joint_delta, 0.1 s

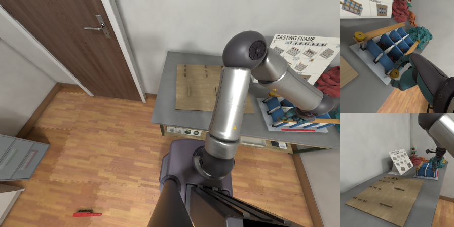R joints -2 45 -78 112 75 37 -45, 334 -405 121, -1 2 -100, 38 -92 -2, 35, tips 15 22 125, 24 72 126, 6 71 125, -10 41 65, -22 39 58. Torso joints 606. Base. Camera 4 162 671, 44 6 -90, 14 -99 0

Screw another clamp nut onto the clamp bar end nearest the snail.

R670414631467557626082501t500499500i500501500m500500500r500499500l500500501 B500500500
